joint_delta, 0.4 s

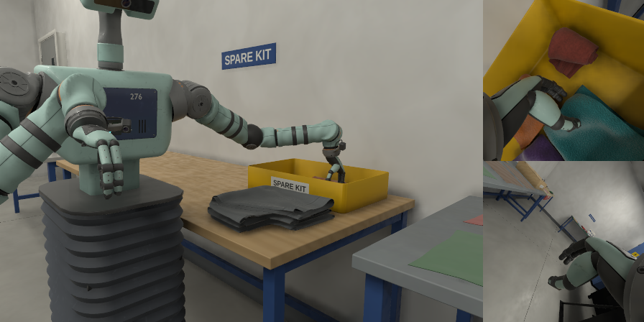R joints 40 34 -25 140 70 -150 115, 450 -169 221, 31 -4 -95, 94 -14 31, 37, tips 13 14 104, 17 64 105, 3 64 105. L joints -8 60 39 67 85 -108 78, 238 722 48, 0 -48 -88, -9 -88 47, 49, tips 13 -9 105, 18 -70 106, 3 -70 106. Torso joints 249. Base. Camera 972 -360 349, -75 65 -16, 66 75 0

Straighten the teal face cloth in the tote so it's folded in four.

R500500500500500500500501t500500500i500500500m500501500 L507501494487504496499501t500500500i500500500m500500500 B500500500
